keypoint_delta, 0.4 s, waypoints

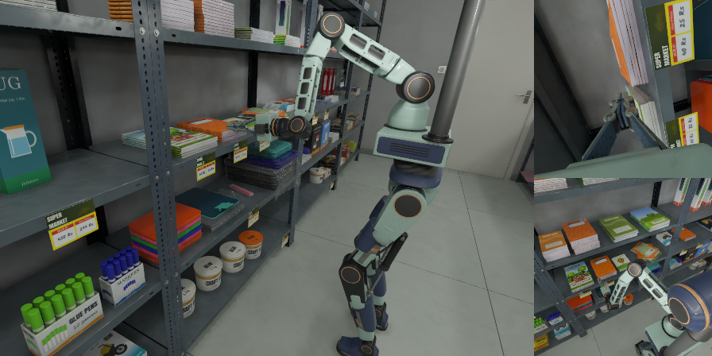R -120 247 1113, -87 13 48, 11 99 -7, 0. Base. Camera 1263, 2 38 93, 100 -5 0

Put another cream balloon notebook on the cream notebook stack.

R564510626505468508500469511 B500500500
